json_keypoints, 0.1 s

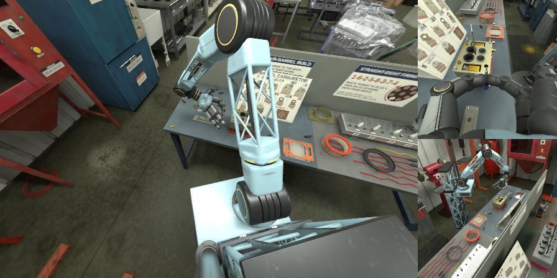R 580 -33 994, -37 -78 -50, -90 43 -2, 0, tips 0 -14 158, 30 108 170, 0 8 160, -30 98 176. Base. Camera 9 188 1614, 54 -12 -83, -22 -98 0
{"arm": {"points": [623.7, 60.5, 1055.0, 588.8, -37.7, 994.7, 570.8, -29.0, 994.3], "thumb": [0.0, -13.5, 158.0], "index": [30.3, 108.0, 170.3], "middle": [0.0, 7.6, 160.2], "ring": [-30.3, 97.8, 175.6]}, "base": [0.0, 0.0, 0.000]}

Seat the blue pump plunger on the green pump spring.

{"arm": {"points": [608.0, 34.3, 1045.2, 573.0, -73.3, 1004.2, 554.6, -65.4, 1003.7], "thumb": [0.0, -8.6, 155.0], "index": [30.3, 108.3, 170.5], "middle": [0.0, -0.2, 155.2], "ring": [-30.3, 97.8, 175.7]}, "base": [0.3, 0.0, 0.000]}
